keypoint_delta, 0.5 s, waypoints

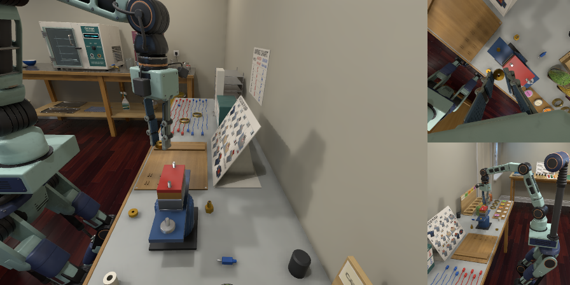R -136 245 473, -1 100 0, 88 1 -48, 29. Base. Camera 514, 2 47 88, 100 -3 0

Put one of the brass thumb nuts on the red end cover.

R536526481504500486499499513 B500500500
